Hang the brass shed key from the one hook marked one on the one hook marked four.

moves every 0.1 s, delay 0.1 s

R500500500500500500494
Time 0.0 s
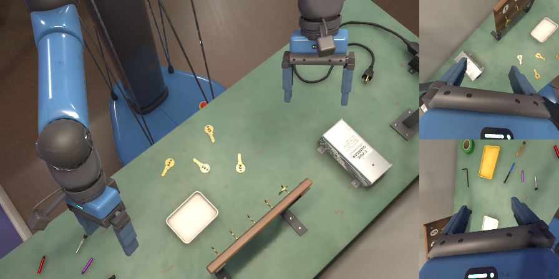C570 R452678267514585448416537539094e424635374 L550658330511582444406527521094e508635430

R506501502497499501500
R516502504493496503482
R527503509489493506500 L502499502
R537502514484490508469 L505499503500499500500
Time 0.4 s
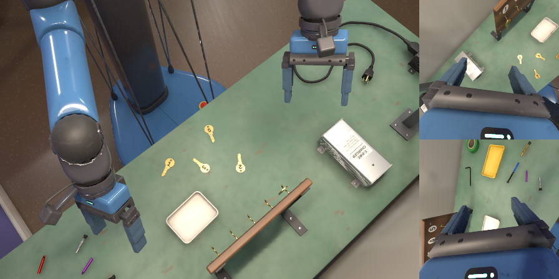C570 R459679269512580441412536531081e421635377 L551658330511582444406527521094e508635430

R542503520481488508500 L507500503500498500500
R542504524480486507485 L508500504500498500500
R540504525479485506500 L508500504500497500500
R538505526479485505489 L508500504500497500500
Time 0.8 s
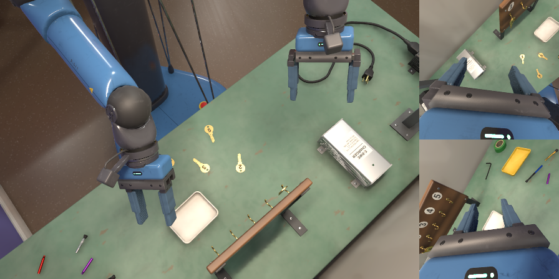C570 R475681277516564425405531506052e413633380 L554658332513582445405527518094e509635430

R536505526480485505500 L508500504500498500500
R536505525480484504491 L507500503500498500500
R538505523480484503500 L506500502
R541504521480483503500 L504500502500499500500
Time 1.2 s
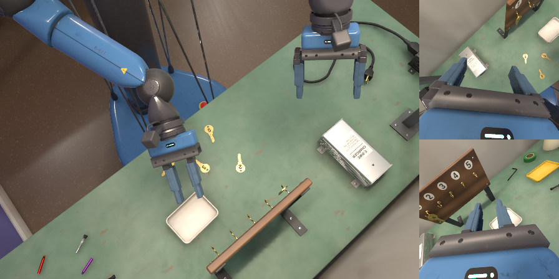C570 R493683290534537413406520472032e407633374 L557658333515582445405527515094e509635430

R543503519480483503500 L502500502
R546503517480484503500 L501500501
R549503513480485504500
R551502510481486504500
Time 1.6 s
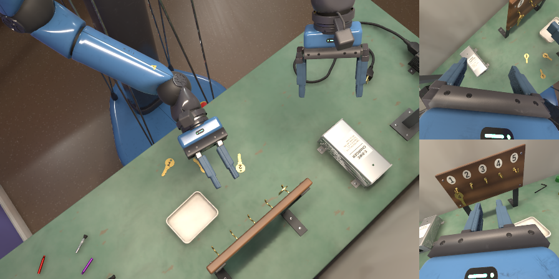C570 R511684297551515416414505449032e413635368 L558659334515582445405527514094e509635431

R544500507484488504500
R534499505488491504500
R520499503493494503500
R507499501 L499499500
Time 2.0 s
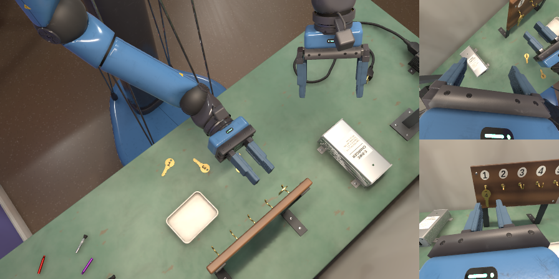C570 R529685300564500424424486436032e431636363 L558659334515582445405526514094e509635431

hold
hold
hold
hold
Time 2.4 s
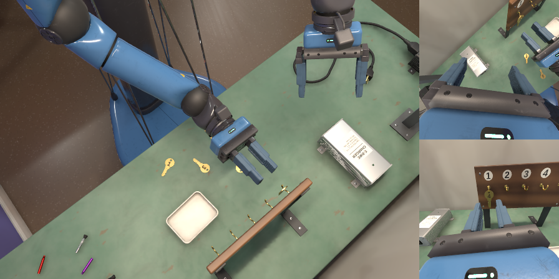C570 R529685300565500424425486436032e431636363 L558658334515582445405527514094e509635431

R509509489503501496495
R517517479506501492500
R518513479506501492493
R513507485505501495493
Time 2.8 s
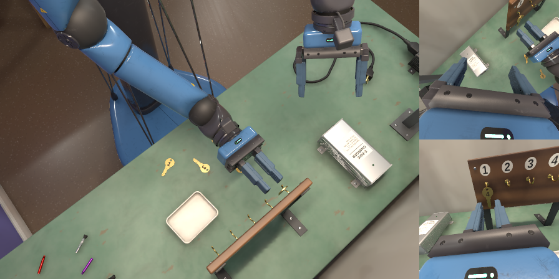C570 R534689294564499423423495436025e440635359 L558658334515582445405527514094e509635431

R508502490
R504499494501500499496
R501499498
hold
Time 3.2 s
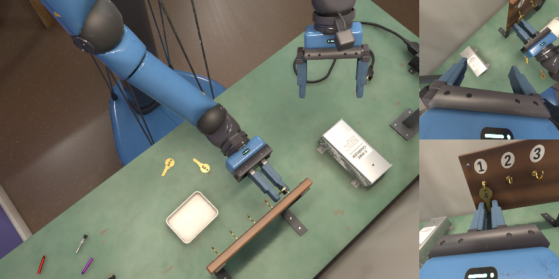C570 R537690290564500423423501436016e448633355 L558658334515582445405527514094e509635431

R500500500
R501500500500500500494
hold
R500500500500500500497
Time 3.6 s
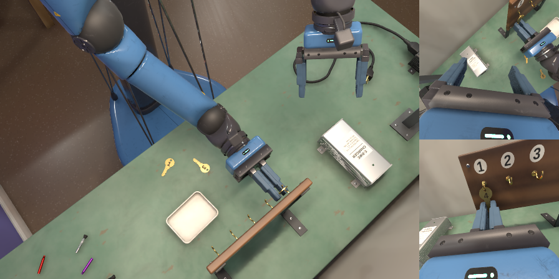C570 R537690290564500423423501436009e448633355 L558658334515582445405527514094e509635431

hold
hold
hold
R500500500500500500497
hold
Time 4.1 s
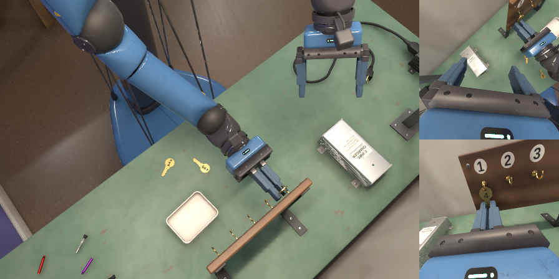C570 R537690290564500423423501436008e448633355 L558658334515582445405527514094e509635431

hold
R499500501503502503500
R497500502508503506500
R496500504512503507500
R495499506514503508500
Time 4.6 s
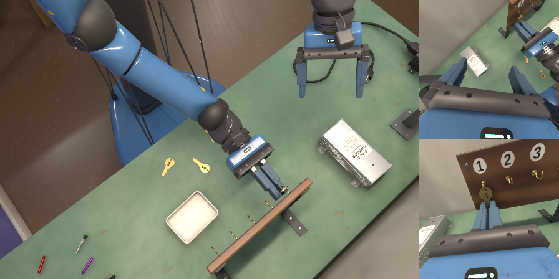C570 R537690291561510421421501439008e444634357 L558659334515582445405527514094e509635431

R495499506514502509500
R496499506514502509500
R496498506514502510500
R496498506514502510500
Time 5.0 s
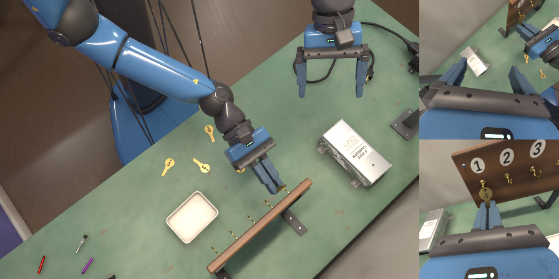C570 R535690293555534424418503442008e435635361 L558658334515582445405527514094e509635431

R496498506515502510500
R496498506515502510500
R496497506514501511500
R496496505515500511500
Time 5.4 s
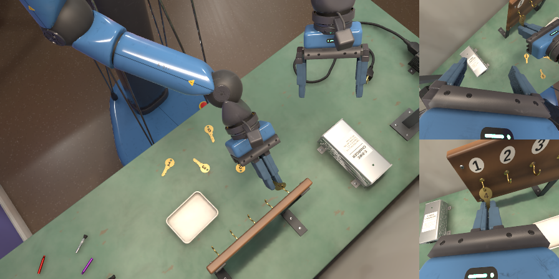C570 R533689296546558433417503445008e433635362 L558658334515582445405527514094e509635431

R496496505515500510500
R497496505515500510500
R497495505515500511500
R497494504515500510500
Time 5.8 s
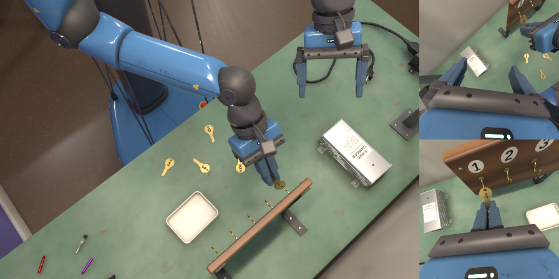C570 R531687298535579449416502445008e436635360 L558658334515582445405527514094e509635431

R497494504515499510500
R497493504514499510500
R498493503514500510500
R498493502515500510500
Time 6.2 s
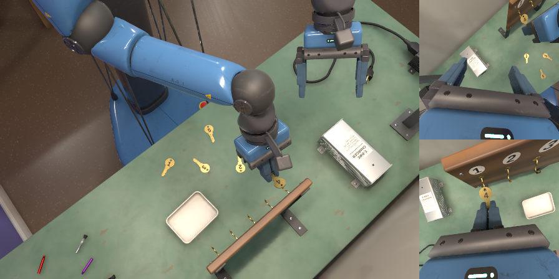C570 R530684300521593471417501445008e447633354 L558658334515582445405527514094e509635431

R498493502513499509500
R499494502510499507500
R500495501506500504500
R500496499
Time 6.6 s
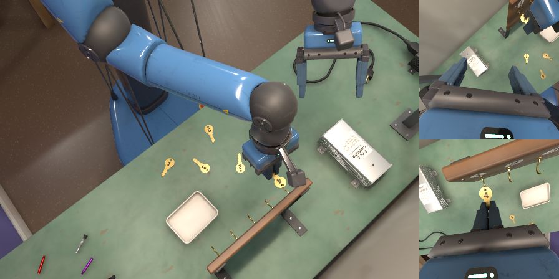C570 R530681301511598486417501444008e453631349 L558659334515582445405527514094e509635431

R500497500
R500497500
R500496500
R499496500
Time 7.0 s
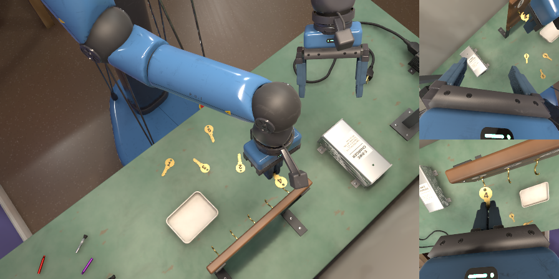C570 R530680301511598486417501444008e454630348 L558658334515582445405527514094e509635431

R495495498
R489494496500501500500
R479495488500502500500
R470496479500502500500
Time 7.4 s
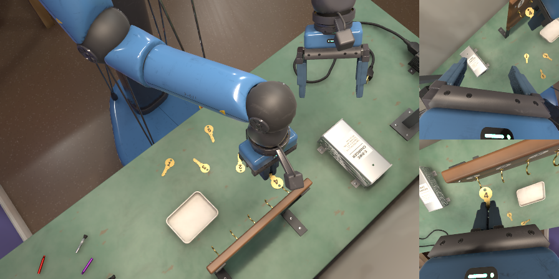C570 R526678299511598486417501445008e453631348 L558659334515582445405526514094e509635431

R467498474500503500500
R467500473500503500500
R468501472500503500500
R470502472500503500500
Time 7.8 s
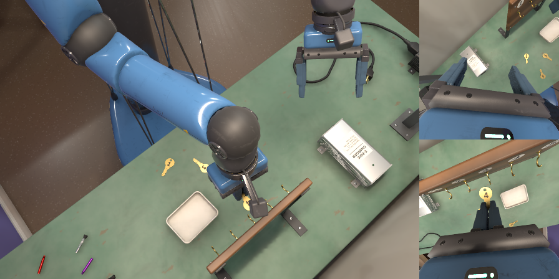C570 R512677288511598486414502448008e446632348 L558658334515582445405527514094e509635431

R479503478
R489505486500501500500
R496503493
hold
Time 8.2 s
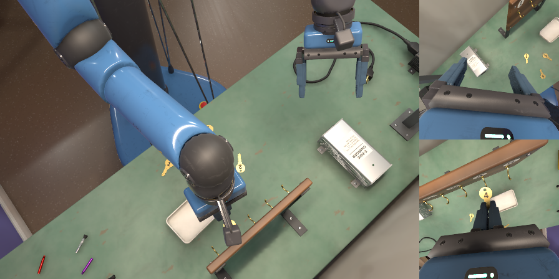C570 R504679279511598486413503451008e444632345 L558658334515582445405527514094e509635431

hold
hold
hold
R499502500
R499505500
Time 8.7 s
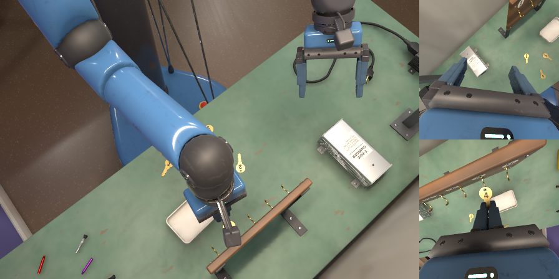C570 R504679279510598486413502451008e444632345 L558658334515582445405527514094e509635431

R500505500
R500503500
R500502501
R499503501499500500500
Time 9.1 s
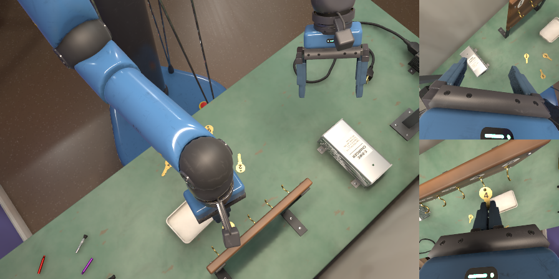C570 R504681279510598486413502451008e443632346 L558658334515582445405527514094e509635431

R500503500495500498500
R500504499492500496500
R500506499488500494500
R501507497485501492500
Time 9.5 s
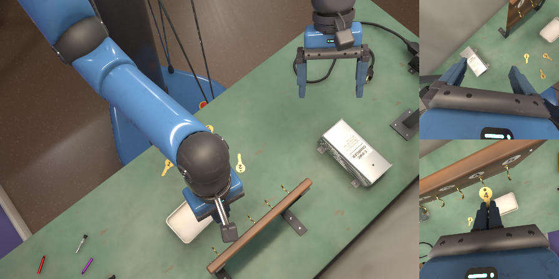C570 R504683279513597480413501450008e441633349 L558659334515582445405527514094e509635431

R502506497484501491500
R502506496484501492500
R503506496484501492500
R503506495484501492500
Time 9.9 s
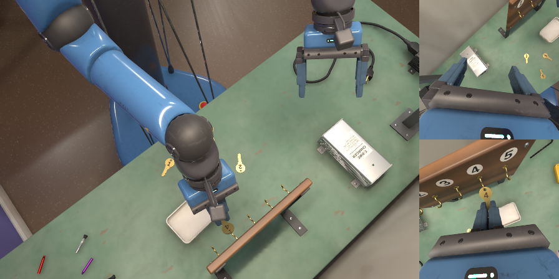C570 R505686277525586455412500452008e431635360 L558658334515582445405527514094e509635431

R503505495484501492500
R503505495483501492500
R502504495484501492500
R503503494484501491500
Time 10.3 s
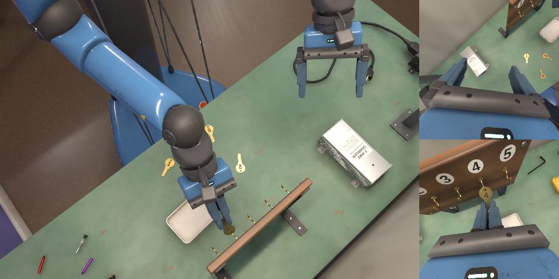C570 R506688275532571437412499453008e427636364 L558658334515582445405527514094e509635431

R503503493484501491500
R503502494485500491500
R503502495486499492500
R503501495488499493500
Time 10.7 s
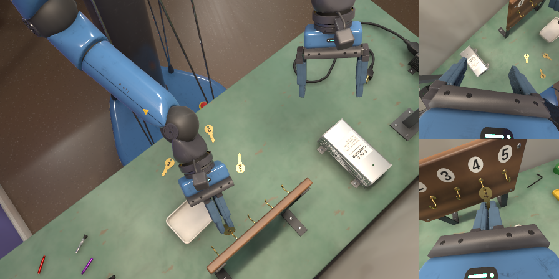C570 R507690273540549423411500454008e424636366 L558658334515582445405527514094e509635431

R503501495490499494500
R502500496491498494500
R502500496491498494500
R502500496490498495500
